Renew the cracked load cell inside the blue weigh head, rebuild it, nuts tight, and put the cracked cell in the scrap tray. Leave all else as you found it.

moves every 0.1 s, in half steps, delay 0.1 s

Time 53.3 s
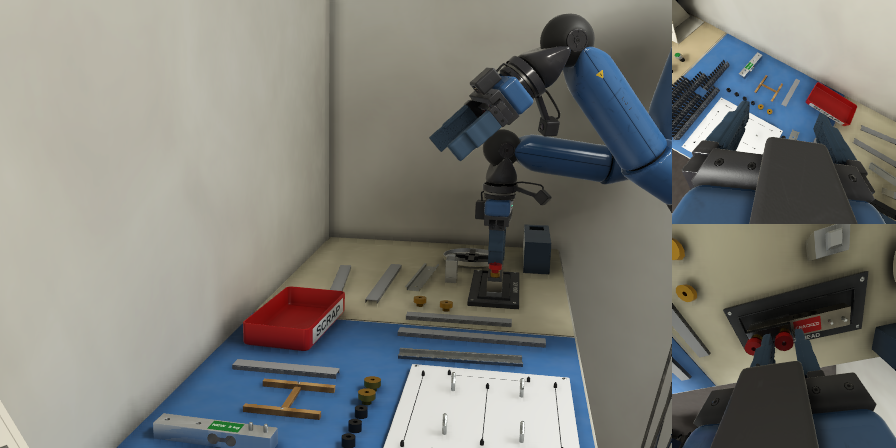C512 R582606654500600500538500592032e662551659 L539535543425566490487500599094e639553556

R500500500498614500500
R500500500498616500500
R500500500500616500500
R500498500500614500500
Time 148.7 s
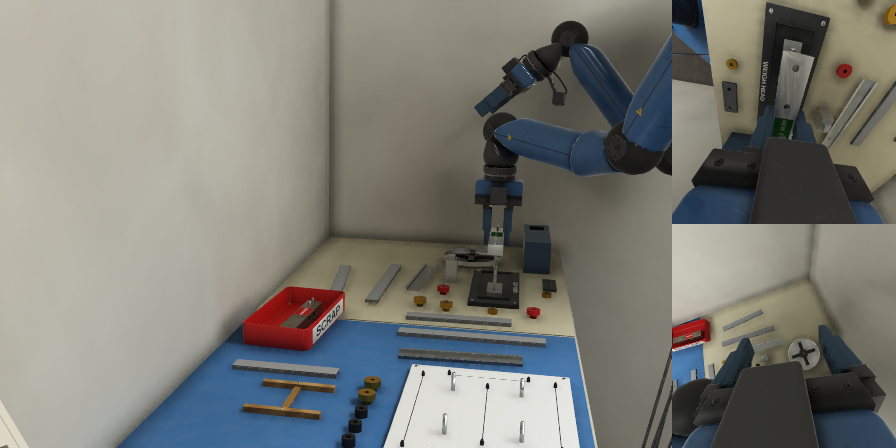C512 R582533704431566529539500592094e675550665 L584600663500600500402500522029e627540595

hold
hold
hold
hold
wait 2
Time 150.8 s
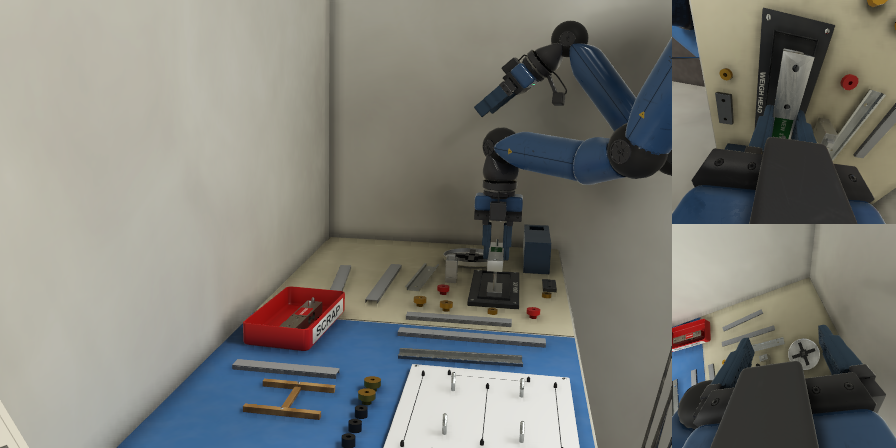C512 R582533704431566529539500592094e675550665 L584606659500600500402500522029e628541593

L500540500
L500536500
L500528500
L502518500
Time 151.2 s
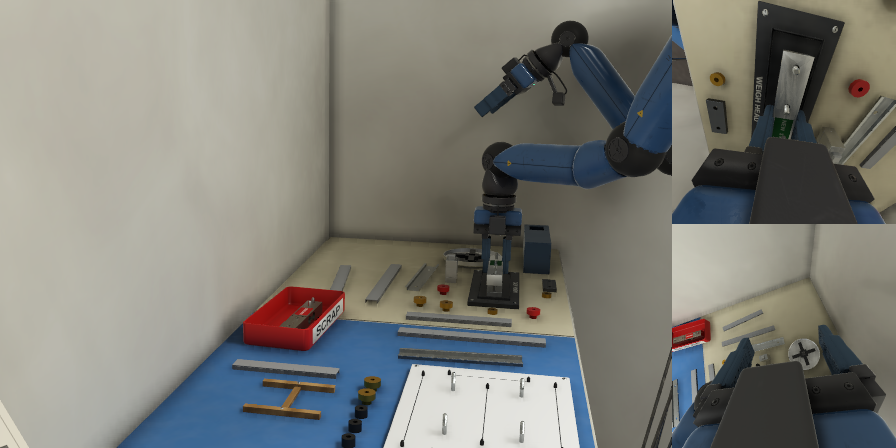C512 R582533704431566529539500592094e675550665 L583614659500600500402500522029e627540594

hold
hold
L500500498
hold
R502502498502498498460 L500502500500500500513
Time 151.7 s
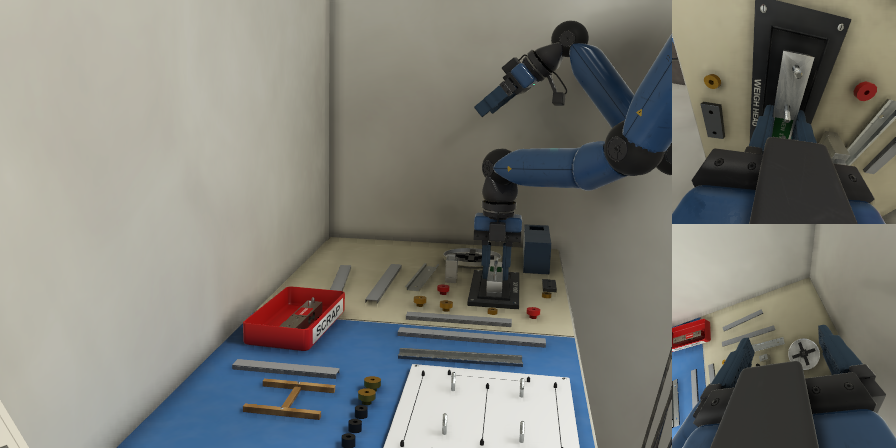C512 R582533704431566530539500592094e675550665 L584617659500600500402500522029e627540594

R508520489507492495460
R515540480514482488460 L498498498500500500540
R522562471525472481500 L496486487499504504540
R528580462530464476460 L490470474497508508540
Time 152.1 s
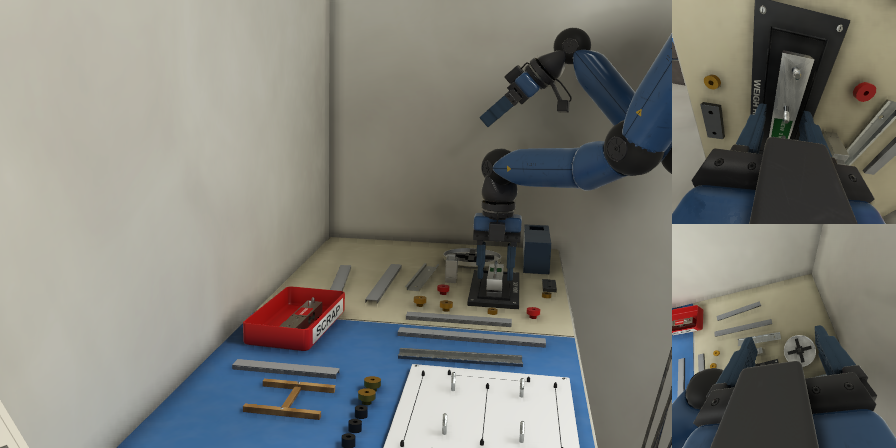C512 R584537702432568529533493594085e679551663 L583617659500600500402500522049e627540594

R533588456530460472473 L481456453496514516530
R535590453531458470500 L473450433495520521500
R537590453527456468500 L469448421492522525500
R537592455525454467500 L465444418492524527500
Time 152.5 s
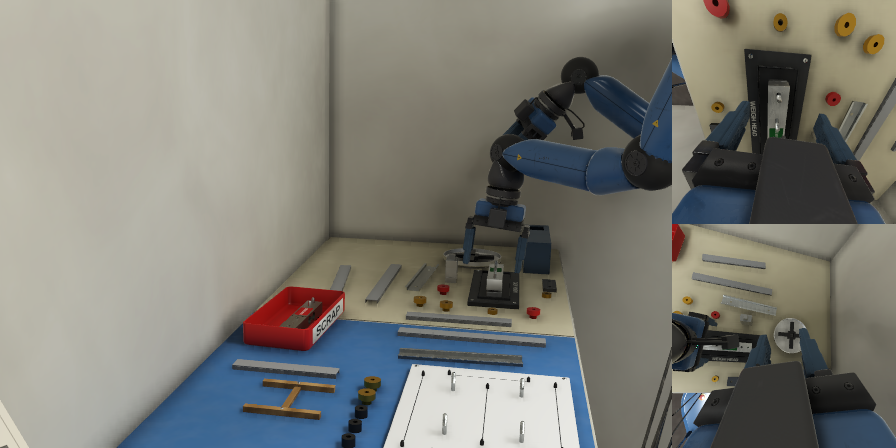C512 R590556693439575526500467594043e693551658 L579608650489599498406490532094e632545586

R535592456521452465500 L465442418492524527500
R535592455518450462500 L465442418490524525500
R537592455514448460500 L465442418489524523500
R539594453510448459500 L464442416487524522500
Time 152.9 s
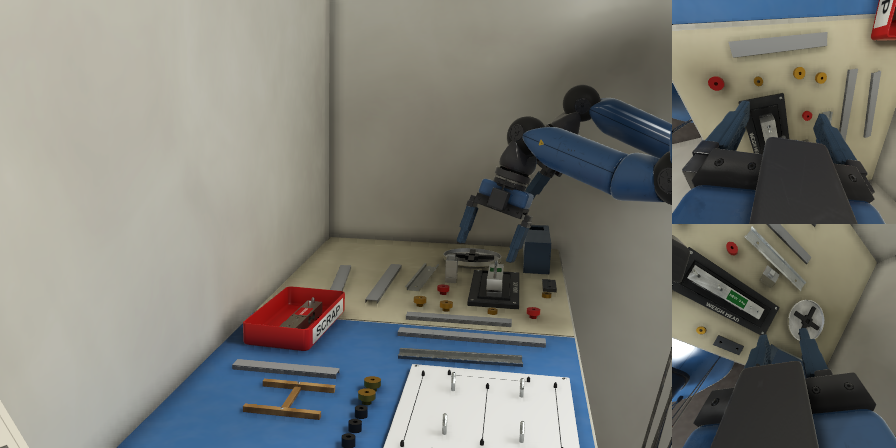C512 R599579682454587518452459577043e701550657 L571594629467594496418474551094e640549572

R539592453506446458500 L464440414485522522500
R539590453500444458500 L466438414483522520500
R539586455496446457500 L466440416483522520500
R537580457494450461500 L466440416485522520500
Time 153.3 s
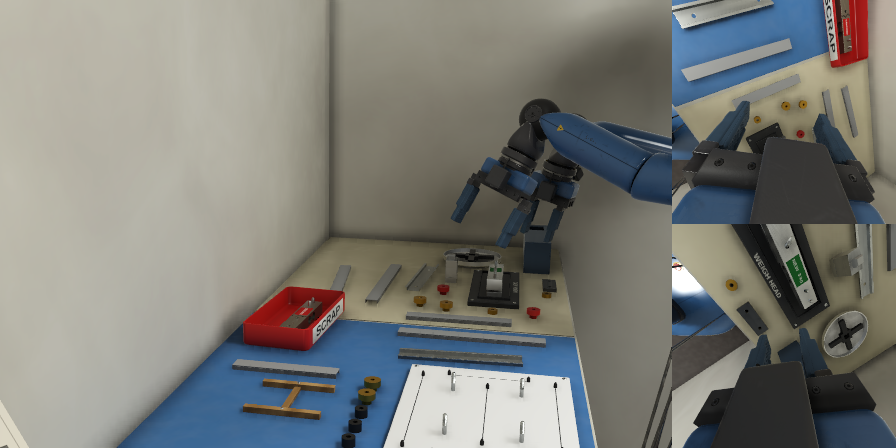C512 R608600671479598507415478547043e700550658 L564581611452588493433469568094e646551563

R529562466492460469500 L466440416483522518500
R521542479495470477500 L468438415482522516500
R512520490498484488500 L468440415482520514500
L468440417482518514500
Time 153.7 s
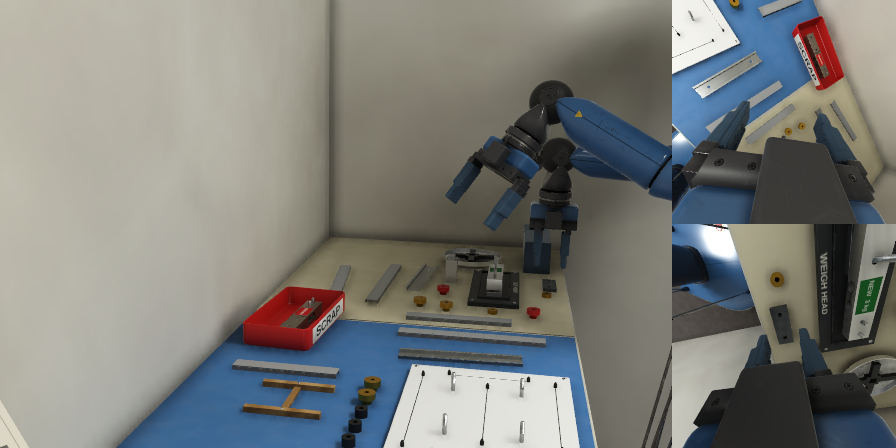C512 R614612665500600500402500522043e694551659 L557567592441580492450471581094e653551557

R502500498 L470440417482518514500
L470438417482520512500
L470438417480520509500
L468440417481518507500
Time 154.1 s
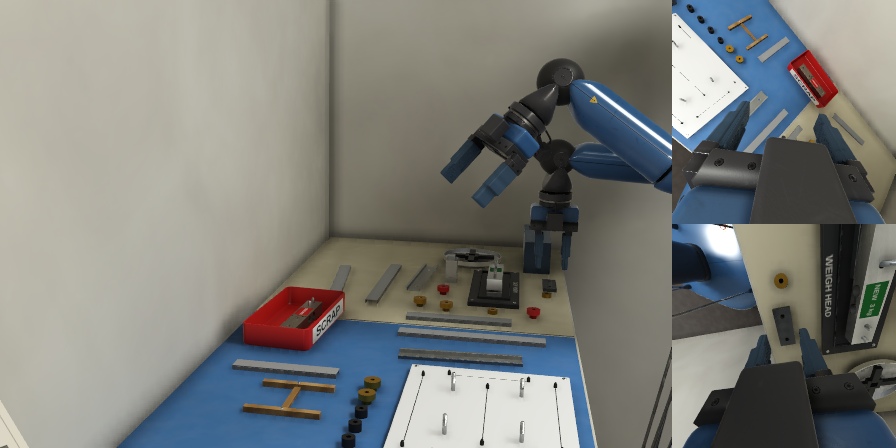C512 R614612665500600500402500522043e694551659 L550554574432573492465478591094e655551556

L468440417481518507500
L470442417479516505500
L471442419479516505500
L472446425481516505500
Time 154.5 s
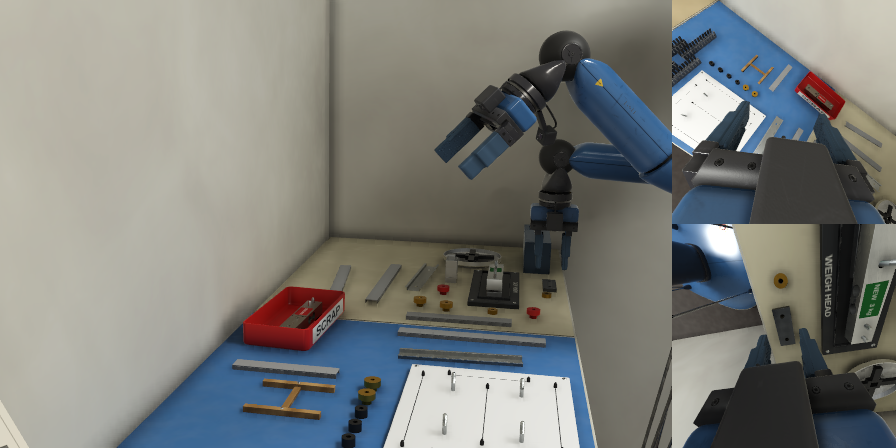C512 R614612665500600500402500522043e694551659 L544543558429569491477489597094e648551558

L478456440485512504500
L486470460490508503500
L493484479
hold
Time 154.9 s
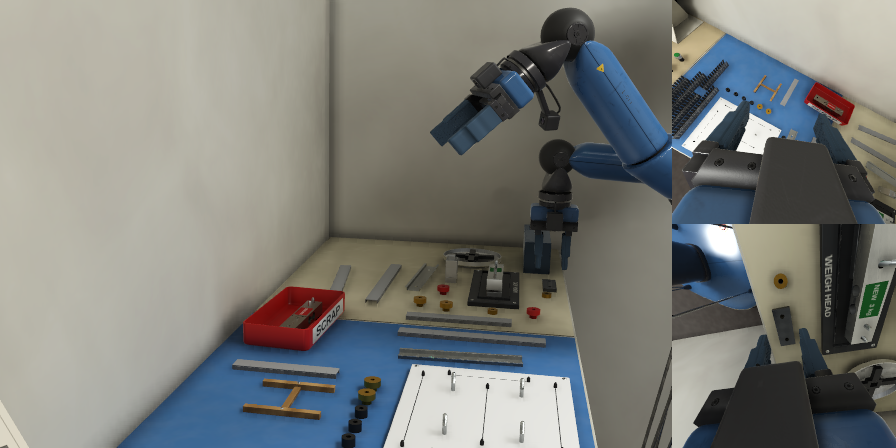C512 R614612665500600500402500522043e694551659 L539533544425566491488500599094e639550556

hold
hold
hold
hold
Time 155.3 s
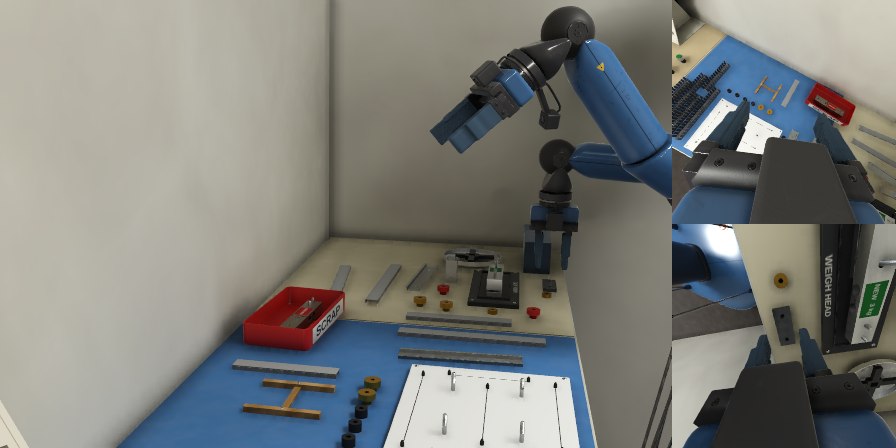C512 R614612665500600500402500522043e694551659 L539532543426566490487500599094e638550556

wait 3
R500524502
R498546502
R498548502
R500538500 L500500500
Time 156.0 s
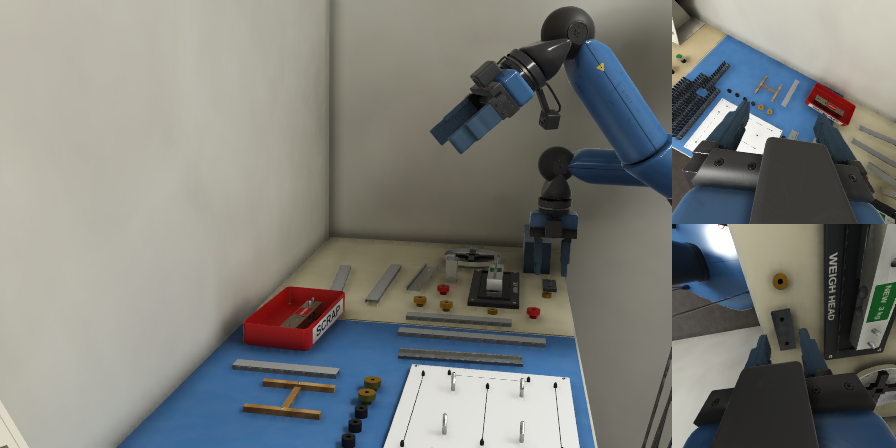C512 R614616665500600500402500522043e693551659 L539532544426566490487500599094e639550556

R500522500
hold
hold
R500498500500500500460
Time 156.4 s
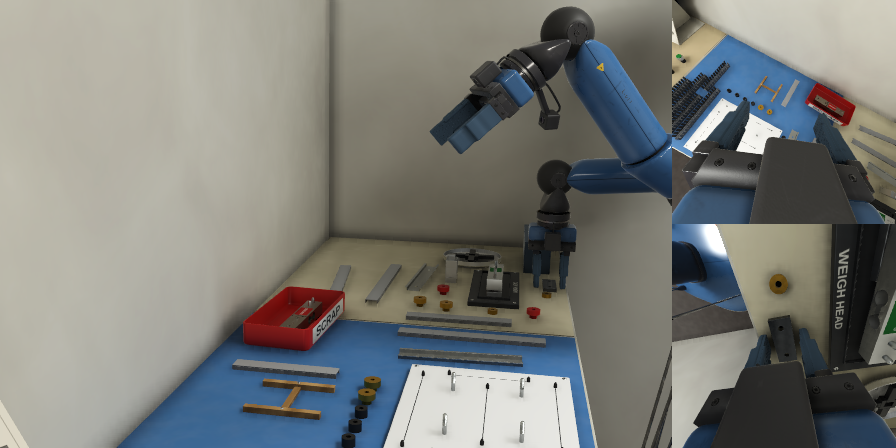C512 R614623665500600500402500522043e692551659 L539533544426566490487500599094e639550556

R500500500500500500460
R500500500500500500460
hold
R500500500500500500464
hold
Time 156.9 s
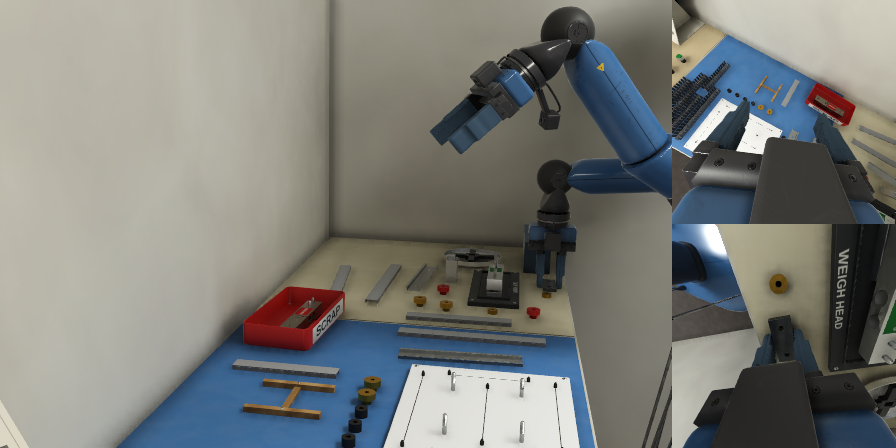C512 R614623665500600500402500522028e692551659 L539533544426566490487500599094e639550556

hold
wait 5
R500478500
R500454500
R496430497
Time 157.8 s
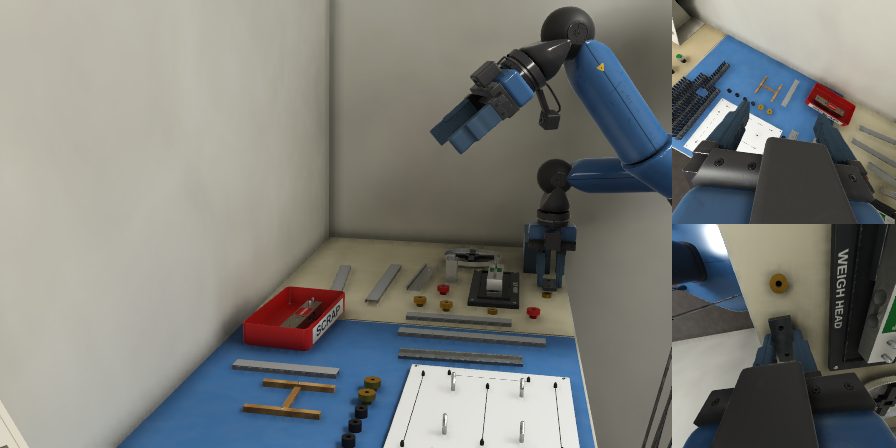C512 R614621665500600500402500522027e692551659 L539533544426566490487500599094e639550556

R491414495
R476414486
R455424477
R434446468
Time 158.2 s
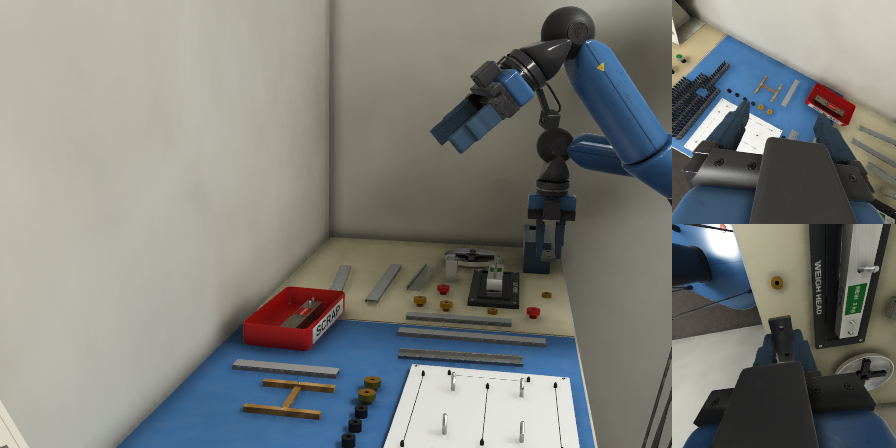C512 R611604664500600500402500522027e691551660 L539532544425566490487500599094e639550556

R419468460
R412486455
R414496455
R427508463
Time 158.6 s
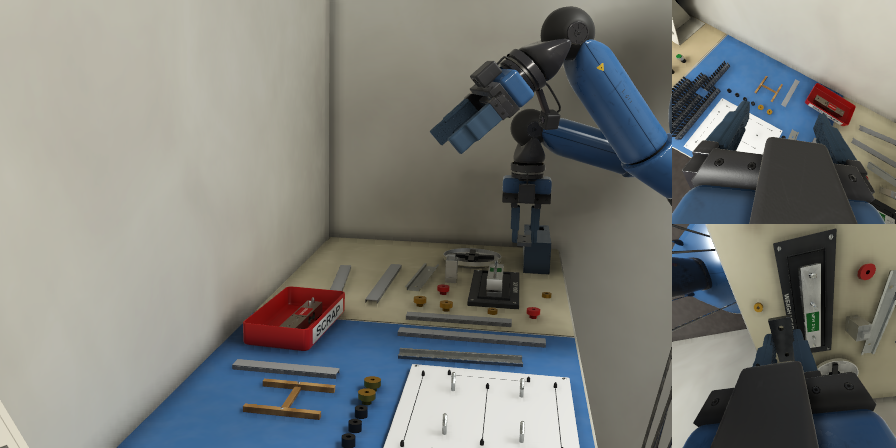C512 R594596655501600500402501522027e673550659 L539533544426566490487500599094e639550556

R443518472
R466528483
R485534492
R496522497
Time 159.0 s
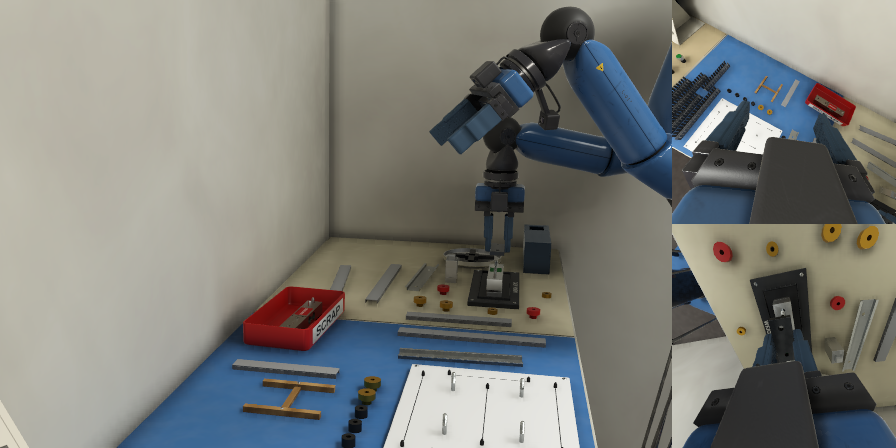C512 R581600649501600500402501522027e661548657 L539533543426566490487500599094e639550556

hold
hold
hold
hold
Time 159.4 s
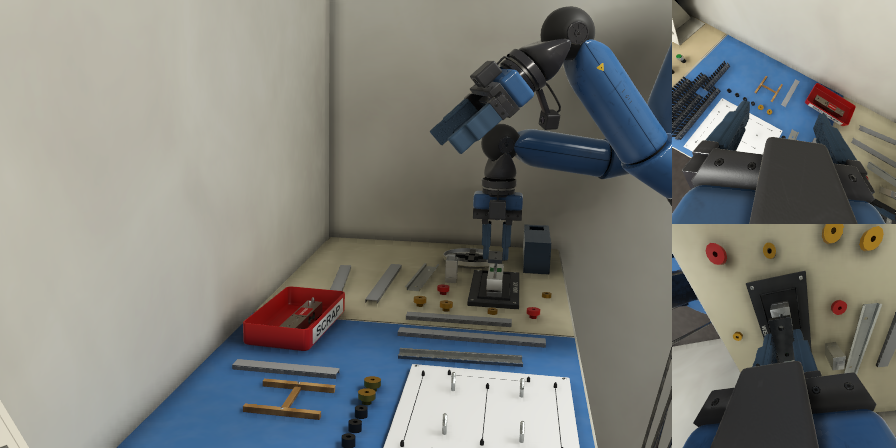C512 R581603649500600500402500522027e660548657 L539533544426566490487500599094e639550556

hold
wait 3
R500508500
R500516498
R500516498
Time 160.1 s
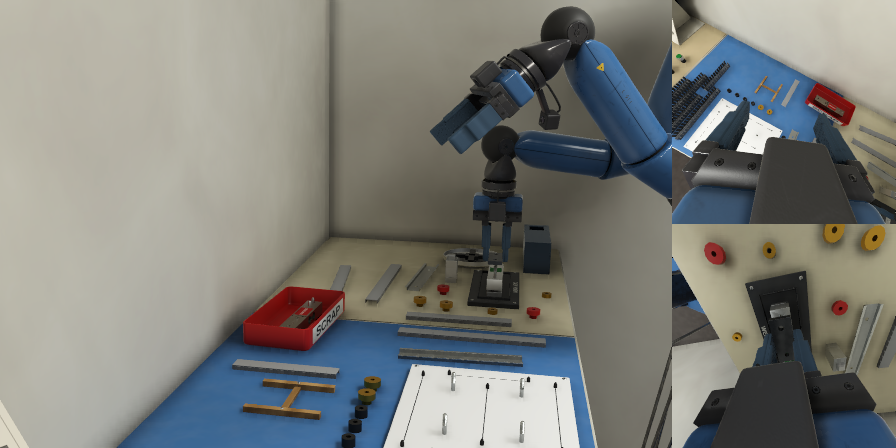C512 R581604649500600500402500522027e660548657 L539533544426566490487500599094e639550556

R502516500
hold
R500502500
hold
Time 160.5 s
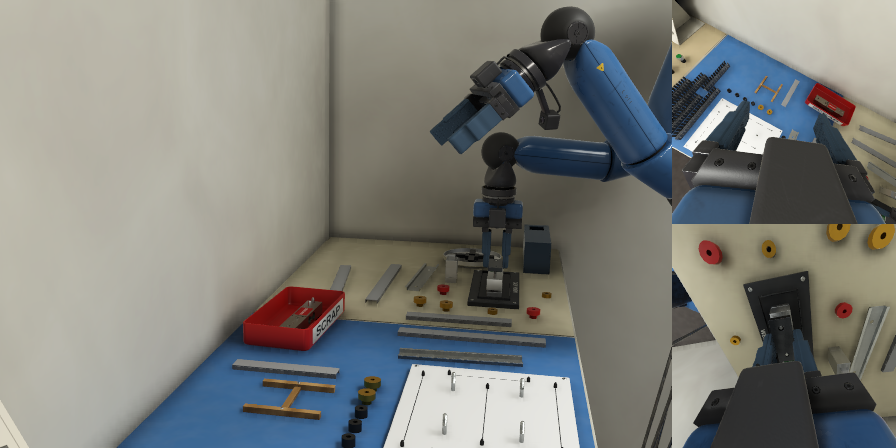C512 R581607648500600500402500522027e661548657 L539533544426566490487500599094e639550556

hold
R500512500
R500526500
R500526500
R500518500
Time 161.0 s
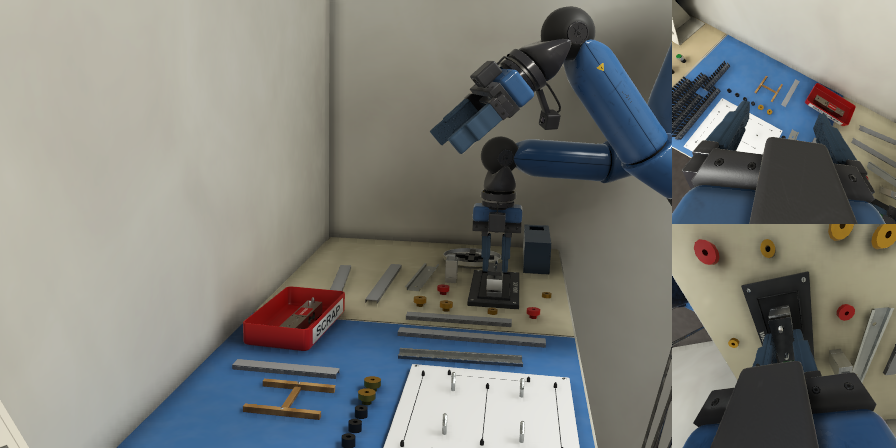C512 R581610648500600500402500522027e660548657 L539533543426566490487500599094e639550556

R500508500
hold
hold
hold
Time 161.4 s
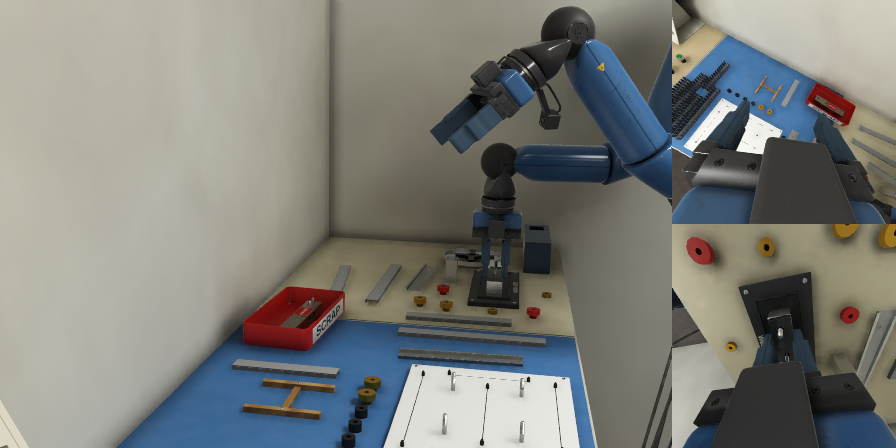C512 R581613648500600500402500522027e660548657 L539532543425566490487500599094e639550556

R500502500500500502512
hold
R500502500500500500500
hold
hold
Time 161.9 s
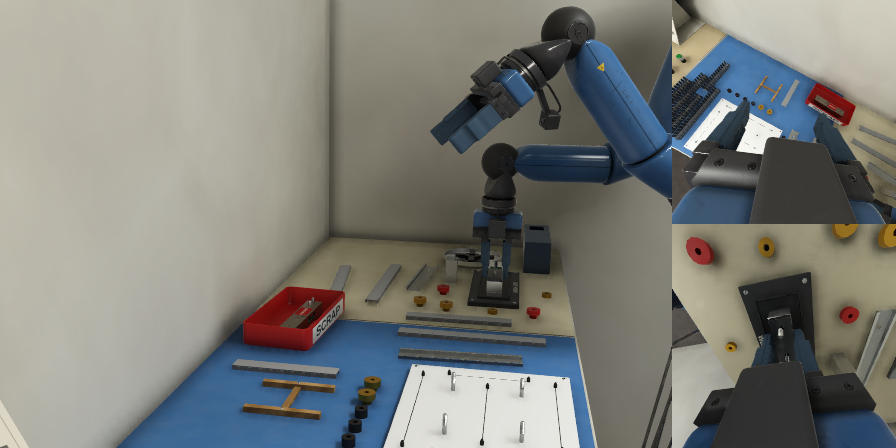C512 R581613648500600500402500522037e660548657 L539533543425566490487500599094e639550556

hold
R502488500
R502470500
R508458501500500500491
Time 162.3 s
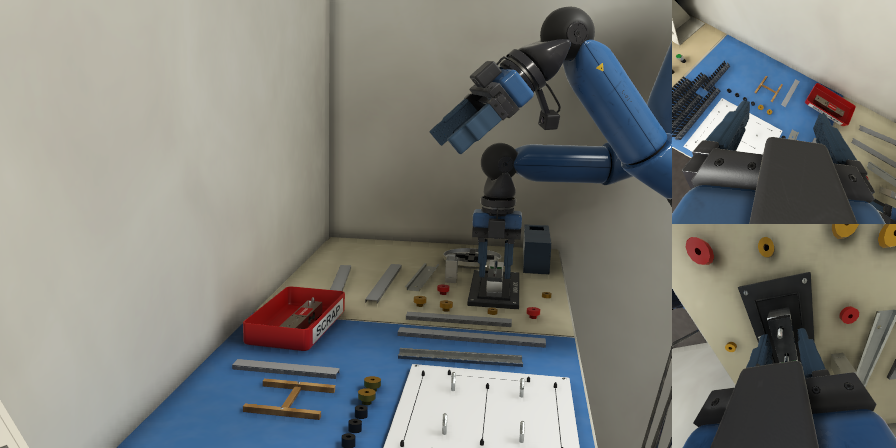C512 R581612648500600500402500522039e660548657 L539533544426566490487500599094e639550556

R520452499
R543460498
R567478498
R581496500
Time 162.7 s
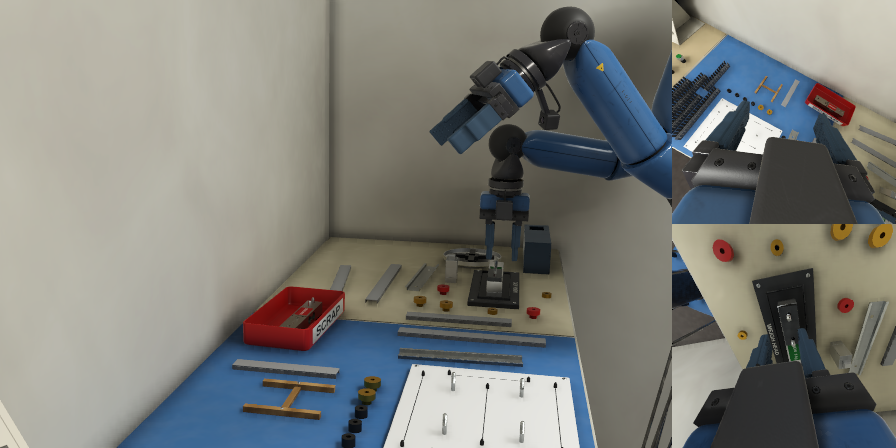C512 R586603648500600500402500522034e665549658 L539533543426566490487500599094e639550556

R587510498
R577526499
R557546498
R533552499
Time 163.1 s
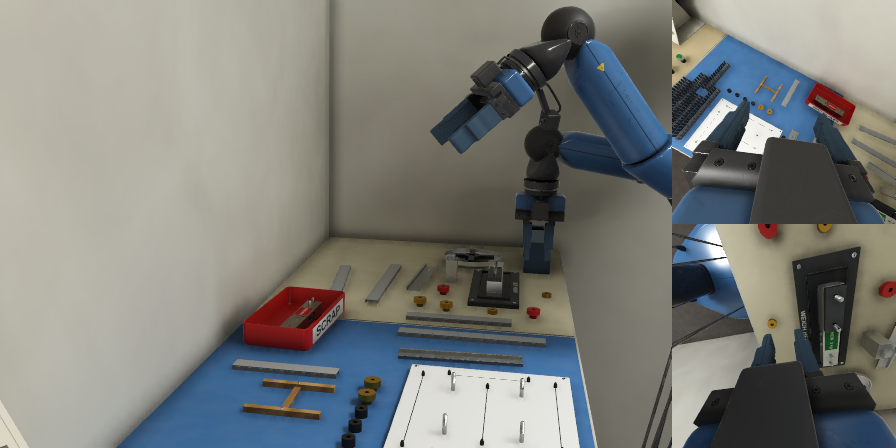C512 R603605648499600500402499522030e683551659 L539532544425566490487500599094e639550556

R514546500
R504532501
hold
hold
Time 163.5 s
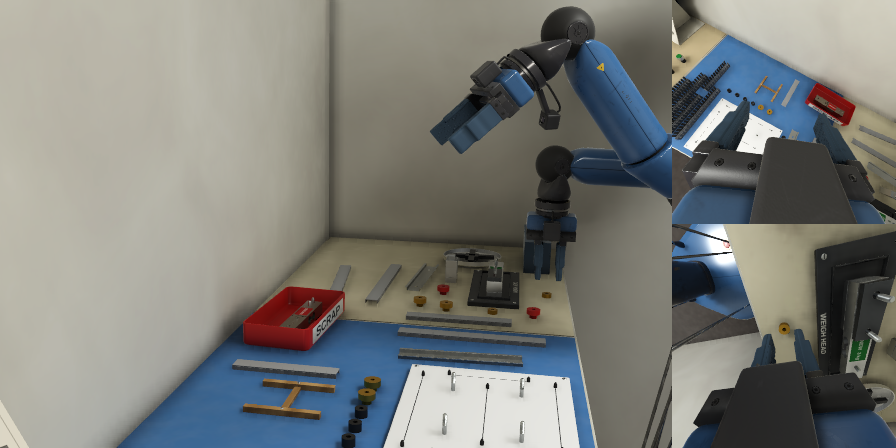C512 R608614648500600500402500522030e687551660 L539533544426566490487500599094e639550556

hold
hold
R500500500
hold
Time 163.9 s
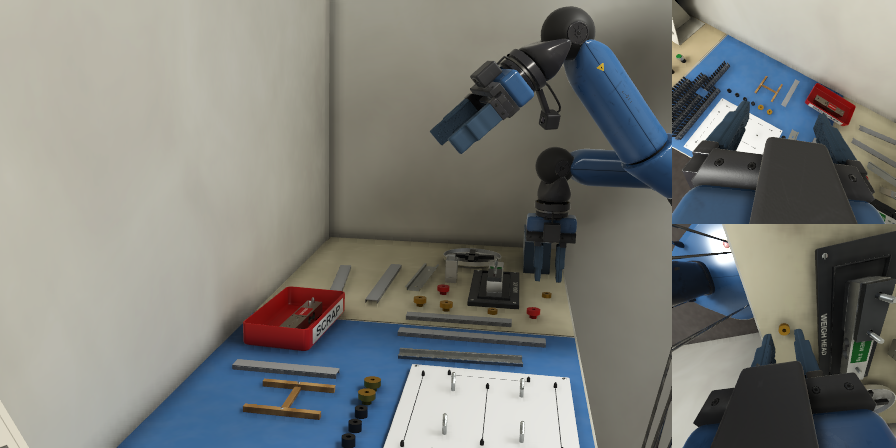C512 R608614648500600500402500522030e687551660 L539532544425566490487500599094e639550556

hold
hold
R500518500
R500536500
R500538500
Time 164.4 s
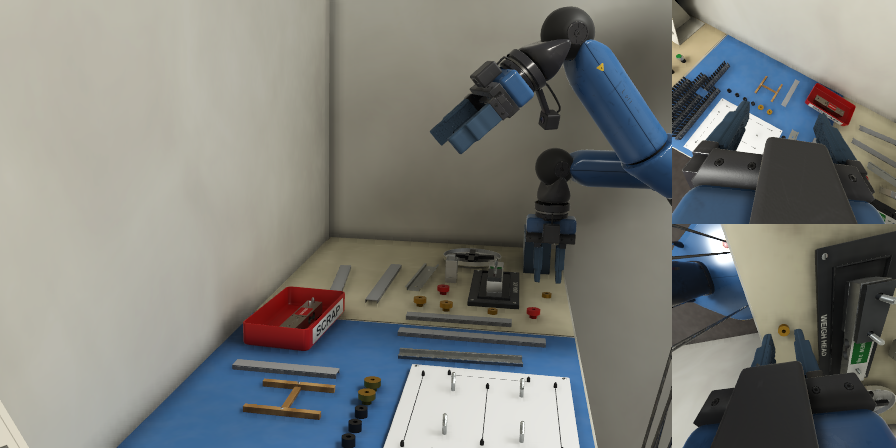C512 R608616648500600500402500522030e687551660 L539533544426566490487500599094e639550556

R498532500
R500518500
hold
hold
